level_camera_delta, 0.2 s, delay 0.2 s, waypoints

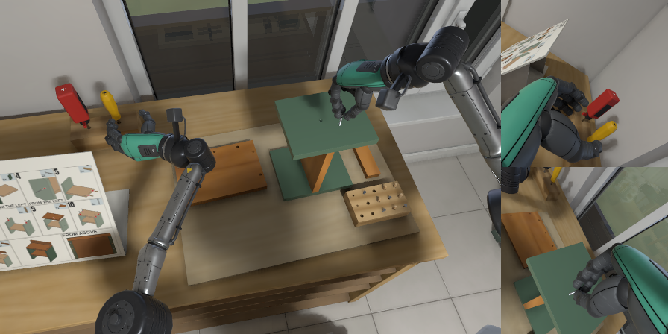R 190 537 439, 1 100 -2, -74 2 67, 1, tips 15 37 124, 24 52 126, 6 54 125, -10 40 64, -21 39 58. L -282 640 498, -45 25 86, 88 0 47, 54, tips 15 -12 125, 21 -81 126, 4 -81 126, -12 -82 121, -28 -84 109. Base. Camera 880, 1 87 50, 100 -1 0

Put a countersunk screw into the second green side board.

R479534550501501501499t500501500i500499500m500500500r500500500l500500501 L500500500500500500499i500501500m500500500r500500500l500500500 B500500500
